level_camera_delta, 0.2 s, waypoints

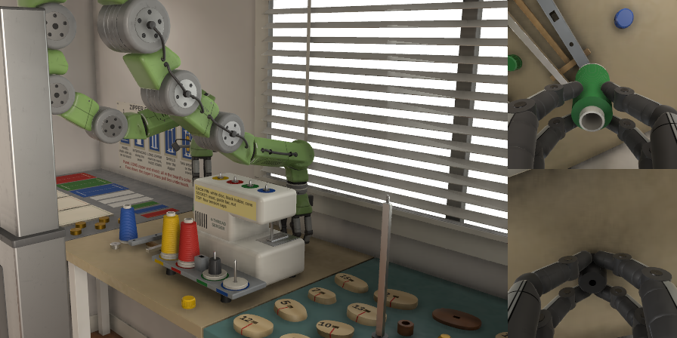R 122 577 1619, 0 100 0, -47 0 88, 0, tips 19 -7 145, 18 9 145, -18 8 145, -18 -8 145. L -160 455 1802, 0 100 0, -15 0 99, 17, tips 19 16 146, 18 -17 146, -18 -18 146, -18 18 146. Base. Camera 606, 0 22 98, 100 -1 0

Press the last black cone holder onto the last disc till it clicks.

R500491499500501499499t500508496i500488495m500488494r500512494 L499500500500501500486t500485494i502521491m502523490r502478491 B501500500
